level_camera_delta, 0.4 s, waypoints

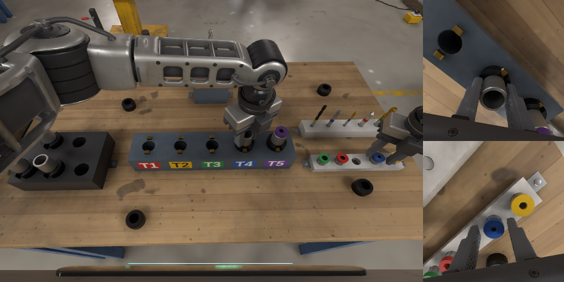R 440 473 259, 0 100 0, 88 0 -48, 38. L 84 423 282, 0 100 0, 85 0 52, 32. Base. Head 0 57. Camera 517, 0 84 54, 100 0 0

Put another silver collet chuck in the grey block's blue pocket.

R500500500500500499462 L500503500500500500512 B500500500 E500500
